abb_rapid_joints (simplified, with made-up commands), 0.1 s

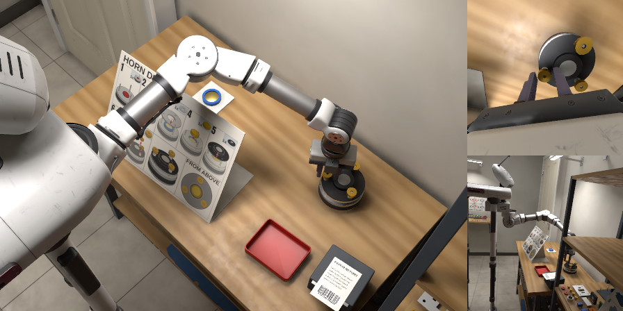R joints -5 105 115 81 70 69 -102, 750 -304 894, 1 1 -100, 56 -83 0, 34. Torso joints 675. Base. Camera 62 -655 2195, 36 37 -85, 70 -72 -1
MoveAbsJ [-4.9,105.4,115.3,80.7,69.9,68.9,-102.3], v10, fine, tool0;
g_MoveTo 33.6;
Set_torso [674.6];
Set_base [0.0,0.0,0.0];

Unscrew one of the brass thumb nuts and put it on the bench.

MoveAbsJ [-5.7,103.4,112.6,80.4,72.4,71.1,-72.4], v150, fine, tool0;
